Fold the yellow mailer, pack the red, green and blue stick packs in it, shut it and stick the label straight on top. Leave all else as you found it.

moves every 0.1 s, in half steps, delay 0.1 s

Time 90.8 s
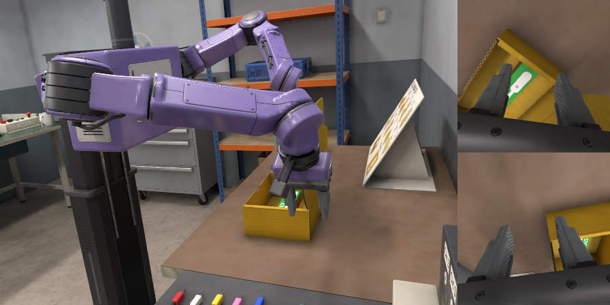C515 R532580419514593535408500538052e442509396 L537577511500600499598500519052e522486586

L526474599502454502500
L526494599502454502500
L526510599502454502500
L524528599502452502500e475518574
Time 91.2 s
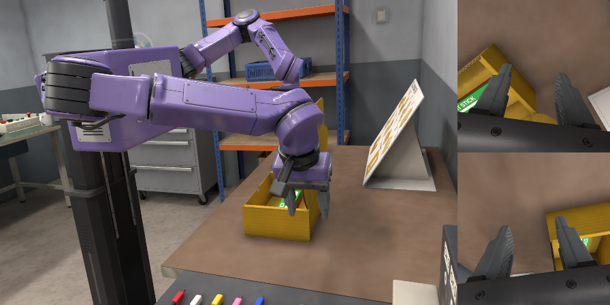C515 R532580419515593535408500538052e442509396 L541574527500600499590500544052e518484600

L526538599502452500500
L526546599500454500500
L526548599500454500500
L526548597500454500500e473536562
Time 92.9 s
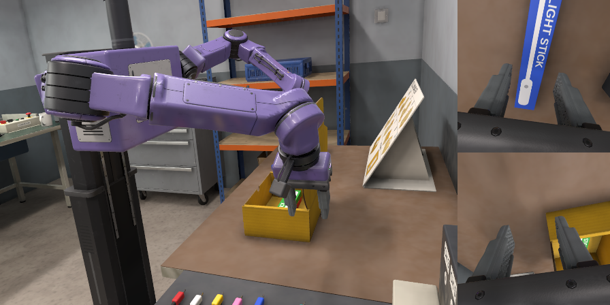C515 R532580419515593534408500538052e442509396 L552593568500600500543500590052e506498625

L496564501e523516482
L498572500e525516479
L498566498e525520479
L498552500
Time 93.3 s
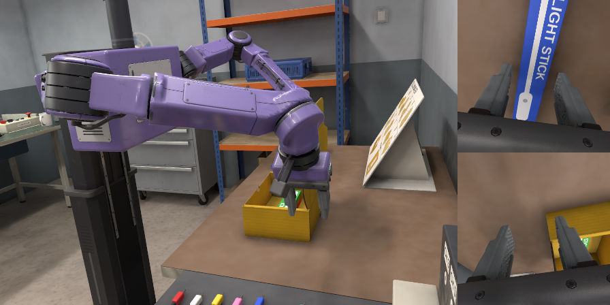C515 R532580419515593534408500538052e442509396 L551604568499600500543500590052e510501622

L498530500
hold
hold
hold
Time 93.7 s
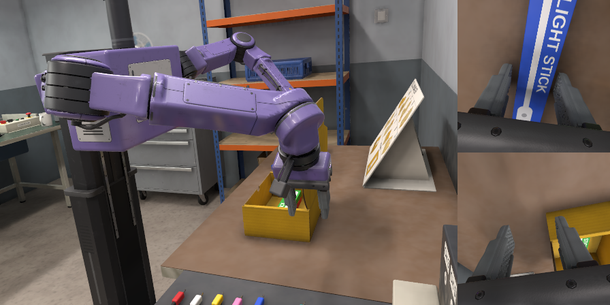C515 R532580419515593534408500538052e442509396 L551608568500600500543500590052e511502621

L500500500500500500483
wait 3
L500498500
hold
L500496500
L500480500
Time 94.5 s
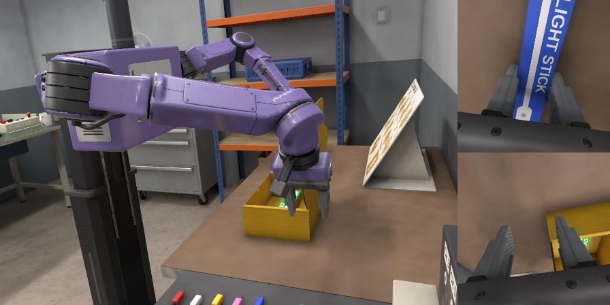C515 R532580419515593534408500538052e442509396 L551608568500600500543500590037e511502621

L499460496
L492440477500510500500
L482432455500522500500
L471438432500536500500
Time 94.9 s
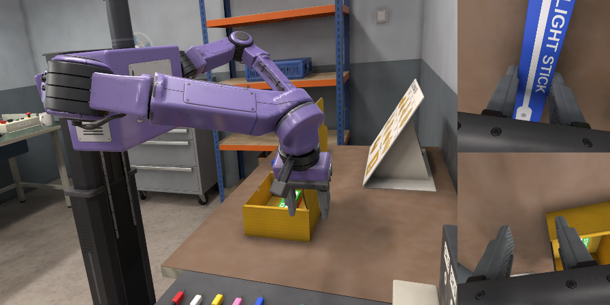C515 R532580420515593534408500538052e442509396 L551601566500600500546501589037e509499622

L467448419500542500500e518468466
L464456413500546500500e523470459
L464460413500546500500e526474453
L464460413500546500500e527472446
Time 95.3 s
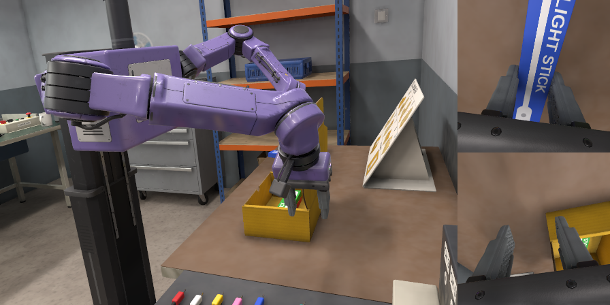C515 R532580419514593534408500538052e442509396 L545593553500600500565500576037e513494616

L466460411500546500500e527472444
L467464408500546500500e527474438
L469470406500546500500e529480434
L471478406500546500500
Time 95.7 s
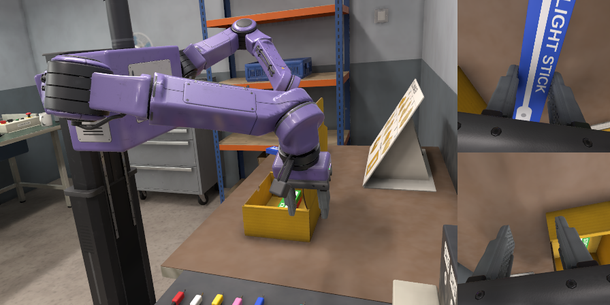C515 R532580419515593534408500538052e442509396 L540586538500600500583500556037e517489605

L474482403498546500500
L478490400498546500500
L481494398498546500500e527504416
L483498397500546500500
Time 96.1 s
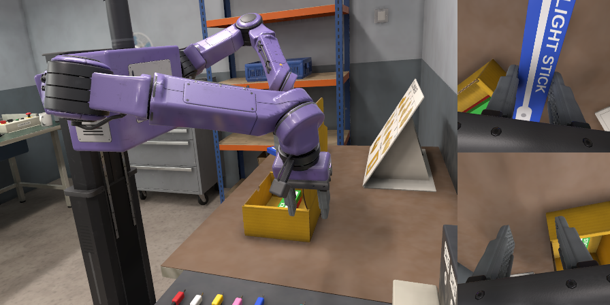C515 R532580419515593534408500538052e442509396 L535584522500600500595500532037e522487591

L483500397500546500500
L484500399498546500500
L482500400498546500500e513520416
L484498399498546500500e509524417
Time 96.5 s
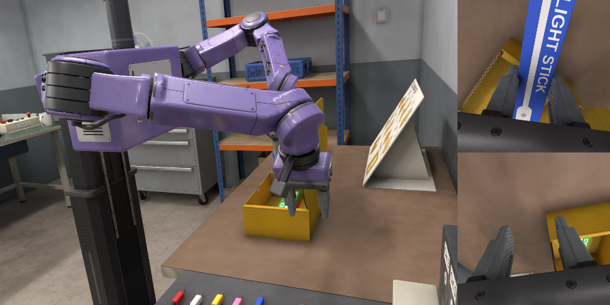C515 R532580419515593534408500538052e442509396 L533584505500600500600500505037e525489576

L483498397498546500500e505526418
L486500399498544500500e501528416
L485500403500542500500e498528419
L487500419500536498500
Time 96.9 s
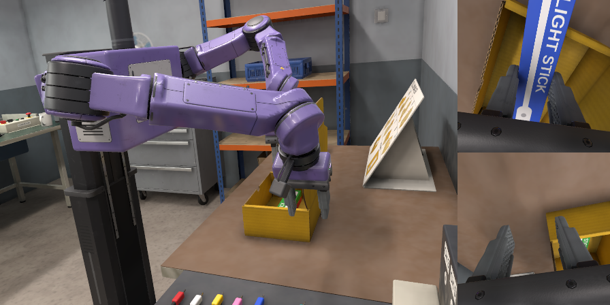C515 R532580419515593534408500538052e442509396 L530583488499600500598501479037e525494562

L489498439500528498500
L494500465498516498500
L497498484498508500500
hold
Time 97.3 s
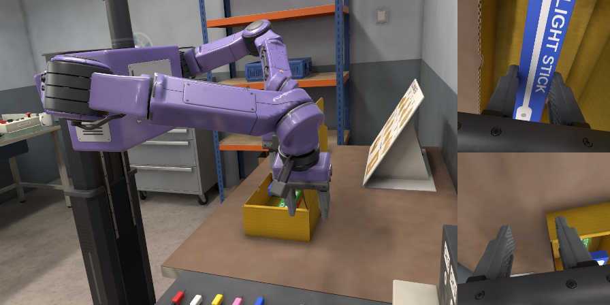C515 R532580419515593534408500538052e442509396 L528583478500600500593500464037e525496555

hold
hold
hold
L500516500
